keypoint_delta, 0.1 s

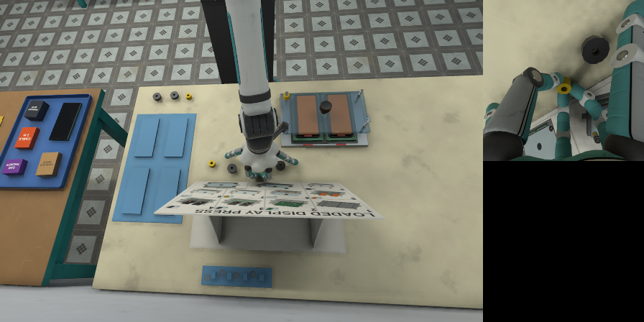R -13 722 279, -1 100 -6, -13 -6 -99, 15, tips 0 -14 146, 100 -33 140, 10 13 146, -9 12 147, -105 -34 136. Base. Camera 739, -9 92 39, 100 10 0

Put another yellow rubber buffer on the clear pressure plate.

R500499500499498486502500514t500508496i501499499m496494496r505494496l506502504 B500500500
